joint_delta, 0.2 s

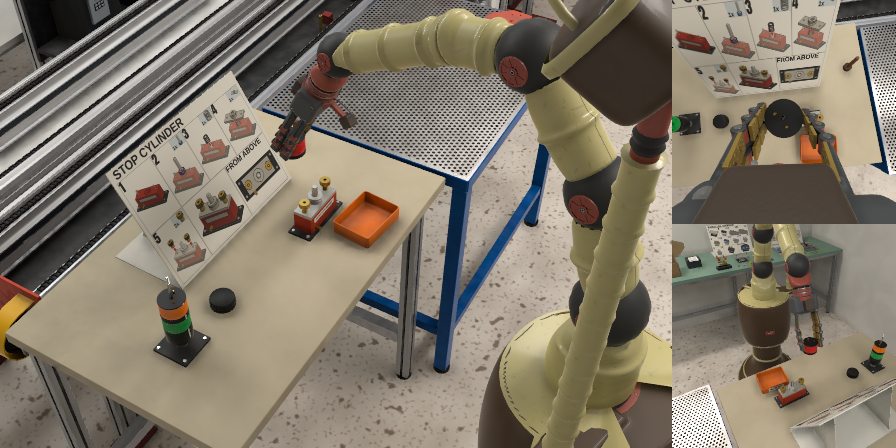R joints -3 16 15 88 5 35 -11, 749 58 280, 44 8 -90, 18 -98 0, 55. Torso joints 174. Base. Camera -318 938 1383, 52 -49 -70, -69 -72 -2

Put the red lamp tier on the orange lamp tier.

R485493493490562534379489
